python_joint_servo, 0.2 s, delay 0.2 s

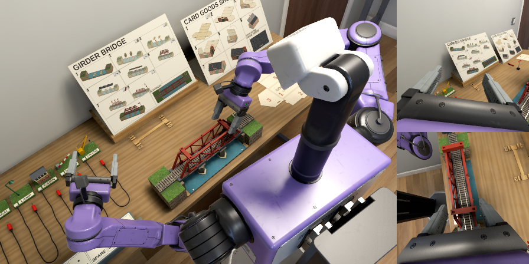R joints 108 48 77 121 99 66 -50, 399 -28 157, -7 52 -85, 99 12 0, 72. L joints 21 0 -125 138 22 129 -101, 428 383 282, 90 -43 -9, -43 -83 -36, 94. Torso joints 738. Base. Camera -117 315 964, 53 -25 -81, -53 -84 -9
right.servo_j([1.888, 0.838, 1.336, 2.110, 1.727, 1.151, -0.871])
right.gripper.move(0.072)
left.servo_j([0.360, 0.001, -2.188, 2.407, 0.388, 2.248, -1.761])
left.gripper.move(0.094)
torso.move(0.738)
base.move(0.000, 0.000, 0.000)

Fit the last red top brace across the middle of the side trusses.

right.servo_j([1.904, 0.911, 1.354, 2.043, 1.786, 1.234, -1.016])
right.gripper.move(0.076)
left.servo_j([0.360, 0.000, -2.190, 2.407, 0.386, 2.247, -1.760])
